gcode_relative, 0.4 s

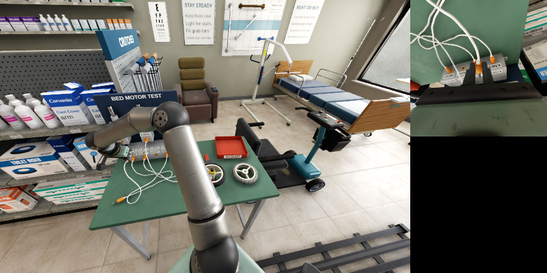R 643 24 151, 26 -31 -91, 75 66 0, 14. Base. Camera -7 89 704, 55 -55 -62, -71 -71 0

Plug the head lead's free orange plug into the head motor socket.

G91 G1 X83.2 Y9.8 Z11.2 A0.0 B0.0 C11.6 S0.3
